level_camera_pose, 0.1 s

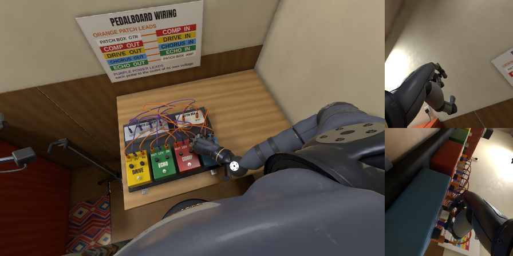R 32 662 338, -11 38 92, -99 -5 -10, 1, tips 15 36 106, 18 57 109, 6 46 63, -10 43 55, -22 42 51. L -458 300 241, -37 50 79, 21 87 -45, 33, tips 15 -13 110, 15 -80 110, 7 -43 74, -10 -40 66, -21 -39 60. Base. Head -25 61. Camera 739, 0 87 49, 100 0 0
R508666334489538592401495490001t500500500i500500500m500500500r500500500l500500500 L386575310463550579521587455033t500500500i500500500m500500500r500500500l500500500 B500500500 E500500

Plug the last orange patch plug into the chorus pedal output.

R509670335492539592400499491000t506520487i505479485r499500500 L385575311463550578521586454034i499499500r500500499
